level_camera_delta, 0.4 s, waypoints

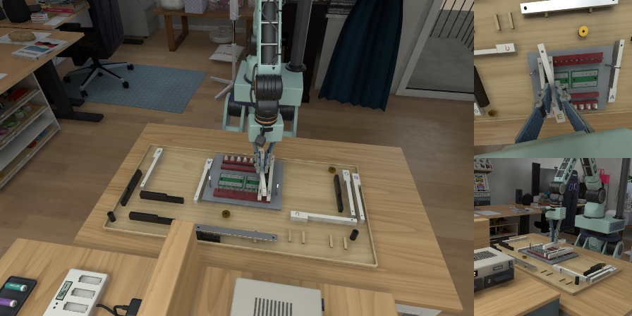R 83 664 683, 0 100 -1, -100 0 -3, 11. Base. Camera 779, 0 68 74, 100 0 0

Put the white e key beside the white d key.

R479511532502521500489 B500500500
